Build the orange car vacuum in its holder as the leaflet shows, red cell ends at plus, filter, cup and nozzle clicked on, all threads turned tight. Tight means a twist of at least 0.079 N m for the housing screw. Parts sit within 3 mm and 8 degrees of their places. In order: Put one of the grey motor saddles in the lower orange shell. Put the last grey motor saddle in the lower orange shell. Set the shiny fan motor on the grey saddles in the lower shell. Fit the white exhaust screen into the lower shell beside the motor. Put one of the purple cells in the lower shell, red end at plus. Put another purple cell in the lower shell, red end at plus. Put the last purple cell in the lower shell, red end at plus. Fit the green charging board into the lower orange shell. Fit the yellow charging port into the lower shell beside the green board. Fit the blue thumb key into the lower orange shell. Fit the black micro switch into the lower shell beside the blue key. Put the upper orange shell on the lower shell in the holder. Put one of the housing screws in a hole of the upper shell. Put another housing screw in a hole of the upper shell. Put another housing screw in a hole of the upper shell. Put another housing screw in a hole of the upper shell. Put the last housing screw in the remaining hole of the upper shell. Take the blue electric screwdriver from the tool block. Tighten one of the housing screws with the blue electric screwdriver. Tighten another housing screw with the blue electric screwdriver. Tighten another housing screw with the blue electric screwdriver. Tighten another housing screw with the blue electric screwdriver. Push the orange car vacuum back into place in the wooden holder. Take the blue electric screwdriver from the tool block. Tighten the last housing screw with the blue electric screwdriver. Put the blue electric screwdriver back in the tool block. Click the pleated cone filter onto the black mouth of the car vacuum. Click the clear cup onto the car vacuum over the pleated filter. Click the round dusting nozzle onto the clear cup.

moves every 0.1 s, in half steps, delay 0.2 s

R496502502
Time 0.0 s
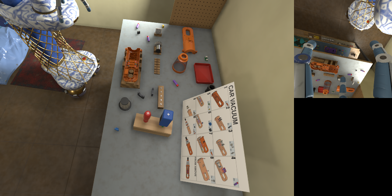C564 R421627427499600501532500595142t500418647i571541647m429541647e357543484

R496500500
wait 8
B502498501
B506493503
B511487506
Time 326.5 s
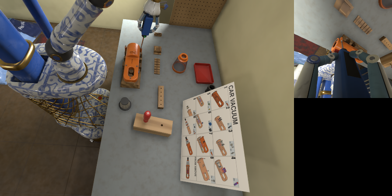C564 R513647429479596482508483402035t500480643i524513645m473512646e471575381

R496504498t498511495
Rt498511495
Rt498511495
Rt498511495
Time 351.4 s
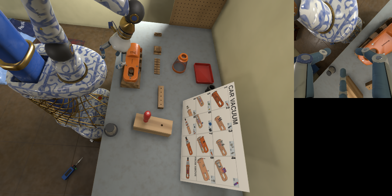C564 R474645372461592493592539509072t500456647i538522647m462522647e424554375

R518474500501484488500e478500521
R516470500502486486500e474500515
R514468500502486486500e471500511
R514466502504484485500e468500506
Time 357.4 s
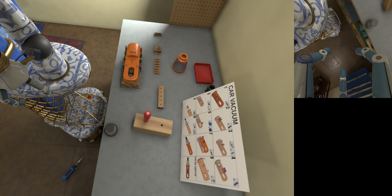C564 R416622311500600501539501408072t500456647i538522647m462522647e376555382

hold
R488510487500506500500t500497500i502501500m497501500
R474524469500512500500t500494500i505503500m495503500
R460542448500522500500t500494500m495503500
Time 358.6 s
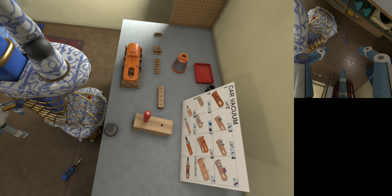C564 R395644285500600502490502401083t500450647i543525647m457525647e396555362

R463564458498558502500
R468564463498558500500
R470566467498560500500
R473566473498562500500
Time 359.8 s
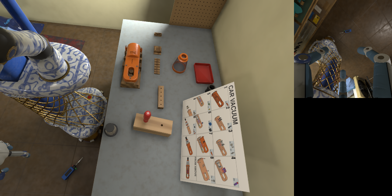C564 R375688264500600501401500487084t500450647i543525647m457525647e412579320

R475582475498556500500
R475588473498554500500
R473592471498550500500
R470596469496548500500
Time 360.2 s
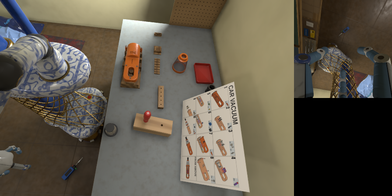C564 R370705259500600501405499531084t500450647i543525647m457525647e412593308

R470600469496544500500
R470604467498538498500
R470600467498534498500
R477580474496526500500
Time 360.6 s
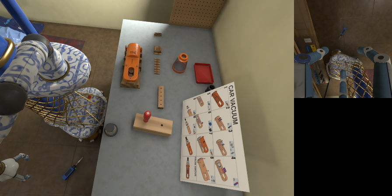C564 R364726252500600501422499562084t500450647i543525647m457525647e408612298

R484554484496516500500
R493528491
R500508496498502500500
hold
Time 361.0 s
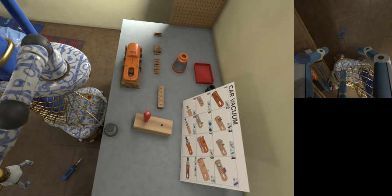C564 R358744247500600501436499576084t500450647i543525647m457525647e401629293

R500498500
hold
hold
hold
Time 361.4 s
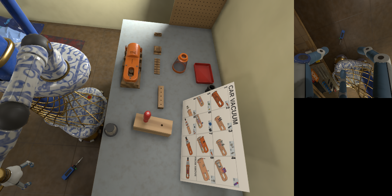C564 R358745247500600500436500577084t500450647i543525647m457525647e400630293

hold
R498498500
hold
R500500500
hold
R500502500
R500506500
R500512500e502514500
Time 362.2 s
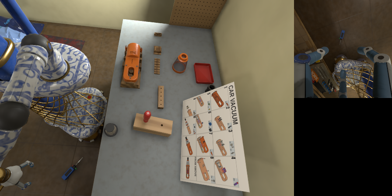C564 R358745247500600500436500577084t500450647i543525647m457525647e400630293

R500518500e502522500
R500524500e502528500
R500530500e502532500
R500538500e500536500
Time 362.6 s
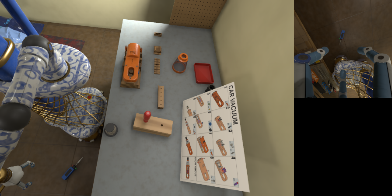C564 R358748247500600500436500577084t500450647i543525647m457525647e400632293

R500542500e498540500
R500546500e498544500
R500544500e500544500
R500540500e500540500
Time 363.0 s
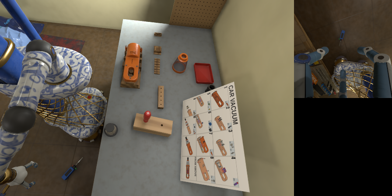C564 R358756247500600500436500577084t500450647i543525647m457525647e400640293

R500536500e500536500
R500534500e500534500
R500532500e500532500
R500530500e500532500
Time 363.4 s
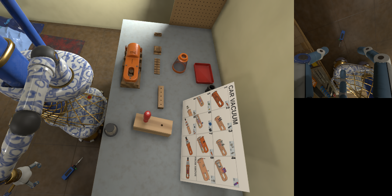C564 R358765247500600500436500577084t500450647i543525647m457525647e400650292

R500534500e500536500
R500538500e500538500
R500536500e500536500
R500534500e500534500
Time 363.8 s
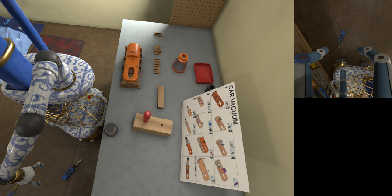C564 R358772246500600500436500577084t500450647i543525647m457525647e400657292

R500532500e502532502
R500536500e500538500
R500542500e500542500
R500538500e500538500
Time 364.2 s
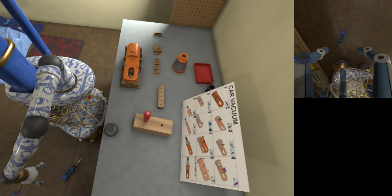C564 R358780246500600500436500577084t500450647i543525647m457525647e400665292

R500536500e500536500
R500534502e500534500
R500536500e500536500
R500534500e500536500
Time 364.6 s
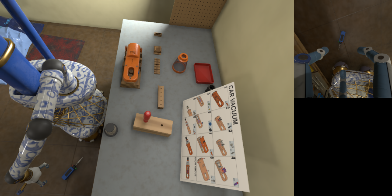C564 R358789246500600500436500577084t500450647i543525647m457525647e400673292

R500538500e500538500
R500538500e500538500
R500536500e500536500
R500534500e500532502
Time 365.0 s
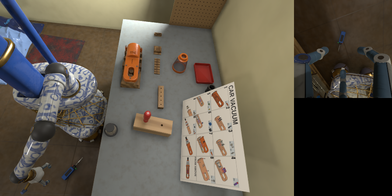C564 R358797247500600500436500577084t500450647i543525647m457525647e400681293

R500538500e500538500
R500536500e500538500
R500538500e500540500
R500542500e500544500
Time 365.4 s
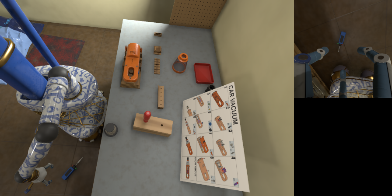C564 R358805246500600500436500577084t500450647i543525647m457525647e400690292

R500544500e500544500
R500544500e500544500
R500542500e500542500
R500540500e500540500
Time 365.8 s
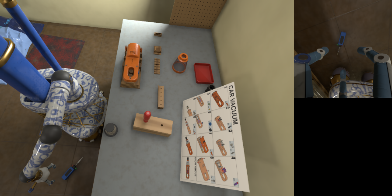C564 R358814246500600500436500577084t500450647i543525647m457525647e400699293

R500538500e500538500
R500536500e500536500
R500534500e500534500
R500532500e500532500
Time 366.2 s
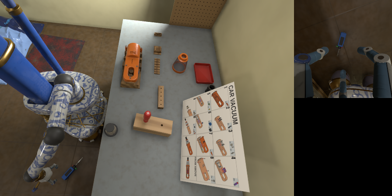C564 R358823246500600500436500577084t500450647i543525647m457525647e400708292

R500530500e500532500
R500536500e500536500
R500534502e500534500
R500536500e500536500
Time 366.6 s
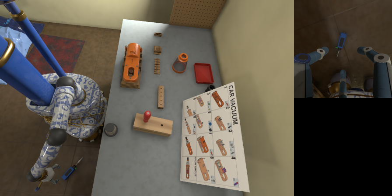C564 R358830246500600500436500577084t500450647i543525647m457525647e400715292

R500536500e500538500
R500536500e500538500
R500530500e502534502
R500524500e504528502
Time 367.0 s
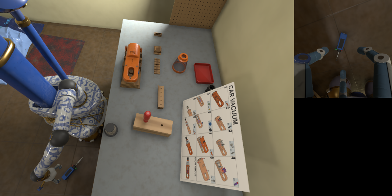C564 R358839246500600500436500577084t500450647i543525647m457525647e400723293

R500518500
R500512500e500512500
hold
hold
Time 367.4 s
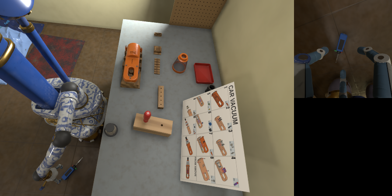C564 R358844247500600500436500577084t500450647i543525647m457525647e401729293

hold
hold
R507520507
R516546518
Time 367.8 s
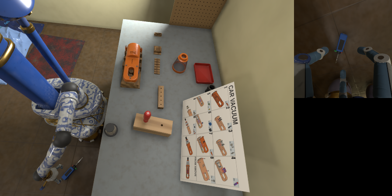C564 R358845247500600500436500577084t500450647i543525647m457525647e401730293

R528576533
R537600542500498500500
R540612548500496500500
R539608544498496500500
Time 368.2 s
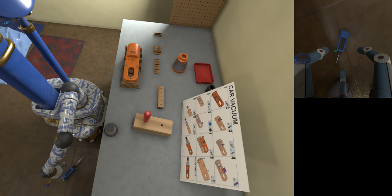C564 R362857252500600500436500577084t500450647i543525647m457525647e402734292

R530582535
R519552524
R510528513
R505512506
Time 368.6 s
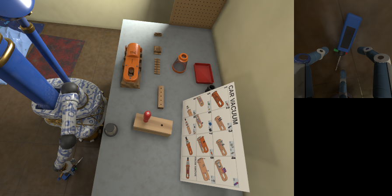C564 R369877260500600500434500575084t500450647i543525647m457525647e402746293

hold
hold
hold
R502508502t500504500i496497500m504497500
R505518506t500516498i480488496m520488496
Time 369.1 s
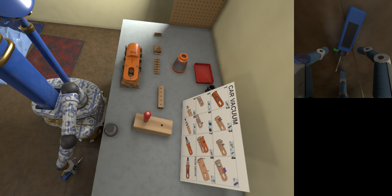C564 R370880262500600500434500576084t500450647i543525647m457525647e402749293

R505530508t500505499i494497499m506497499
R505540508t500498500i503502500m497502500
R505540506500498500500
R502534504
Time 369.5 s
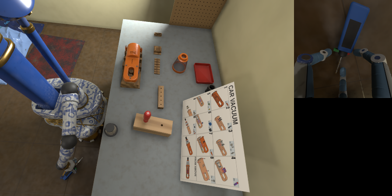C564 R371884263500600500434500576058t500461646i531518645m469518645e402752293

R500524502
R500514500
R500506500
hold
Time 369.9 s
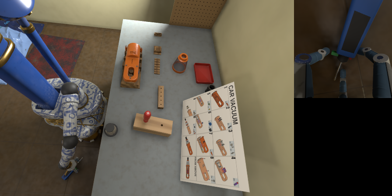C564 R372891264500600500434500575077t500453647i540524647m459523646e401759295

hold
R500496498t500503500i498498500m502499500
R498494496t500508500i493496500m507496500
Rt500512500i490494500m510494500
Rt500511500i490494500m510494500
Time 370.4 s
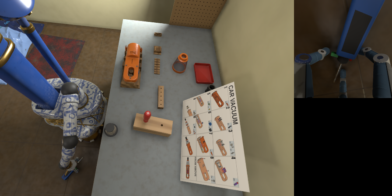C564 R372892263500600500434500575077t500454647i541523647m459524646e401759295

Rt500502500i498499500m502499500
R500500500t500505498i493496498m505497498
Rt500510496i487491495m510494496
Rt500513496i485490495m513493496
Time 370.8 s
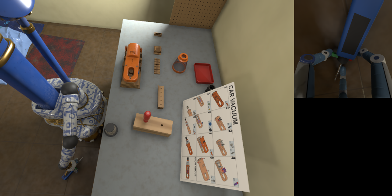C564 R371891263500600500434500575059t500462647i534520647m469518646e401759295

Rt500515496i483488494m513493496
Rt500512498i487491496m509495498
Rt500513498i487490496m506496499
Rt500513497i487488495m504497499
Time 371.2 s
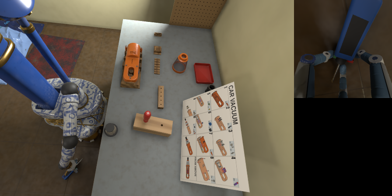C564 R371891263500600500434500575042t500468645i526517645m480512642e401759295

Rt500510497i490489496m500499500
Rt500507498i494490498m497502502
Rt500505499i497492499m494503503
Rt500503499i499493499m493504502
Ri500494500m493503502
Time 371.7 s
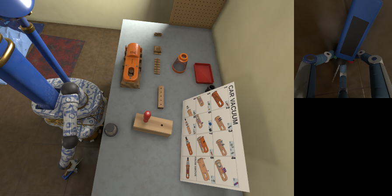C564 R371891263500600500434500575038t500469646i526518646m483510642e401759295

R500502502t500502499m495503501
Rt500502500i501496500m496502501
Rt500502500
Rt500504499i499495499m499500500
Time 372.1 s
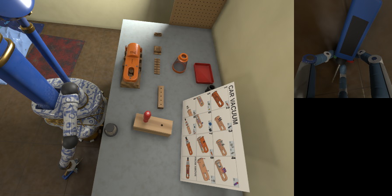C564 R371891263500600500434500575045t500468646i527518646m476514645e401759295

Ri498494499m501499500
Rt500502500i499497500
Rt500499500i500500501m500501500
Ri501501500m499501500
Rt500498500i502501500m497502500
Rt500498500i503501500m497502500
Rt500497500i503501500m497502500
Rt500492500i508503500m492505501
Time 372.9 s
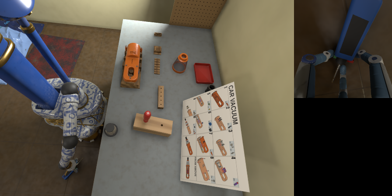C564 R371891263500600500434500575049t500466647i528519646m474515646e401759295

Rt500488500i511505500m488507501
Ri509504500
hold
hold
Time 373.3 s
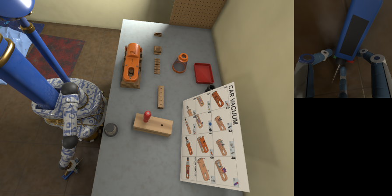C564 R371892263500600500434500575065t500459647i535521647m467520646e401759295

hold
Ri501500500m499500500
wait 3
R500496500
R500492500
R500484500
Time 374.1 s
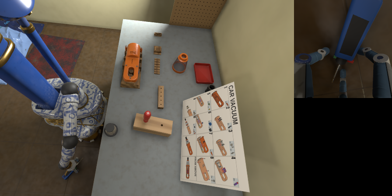C564 R371891263500600500434500575077t500453647i540524647m460523646e401759295

R498474500
R493466495
R484460486502496500500
R475464477502490500500
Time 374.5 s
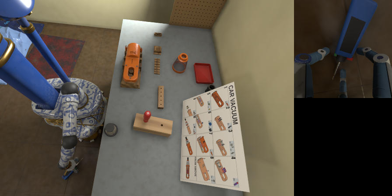C564 R371888263500600499434500575077t500453647i540524647m460523646e401755294

R468480469500484500500
R464496464500482500500
R462512462500482500500
R471526471500486500500
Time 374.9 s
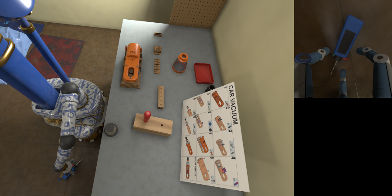C564 R366881258500600500429500570077t500453647i540524647m460523646e399752293

R480536482500492500500
R491536489498496500500
R498532496
R500522498
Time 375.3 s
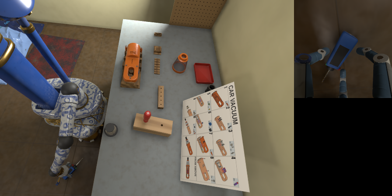C564 R360886252500600501422500562077t500453647i540524647m460523646e392762295

R500514500
R500508500
hold
hold
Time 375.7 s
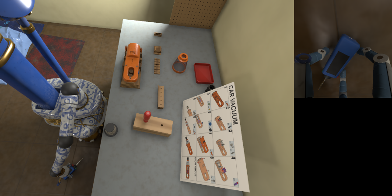C564 R360891251500600500421500562077t500453647i540524647m460523646e390768297

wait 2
R502500498t500503500i498498500m502499500
R504500498t500508500i493496500m507496500
Rt500512500i490494500m510494500
Rt500512500i490494500m510494500
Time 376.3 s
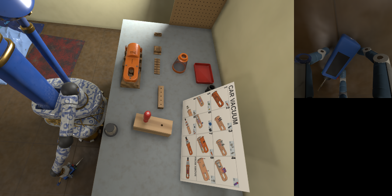C564 R360892251500600500421500562077t500453647i540523647m460523647e389768297

R500498498t500512500i490494500m510494500
Rt500502499i498499499m502499499
Rt500511496i488493495m512492495
Rt500520492i478486489m522486489
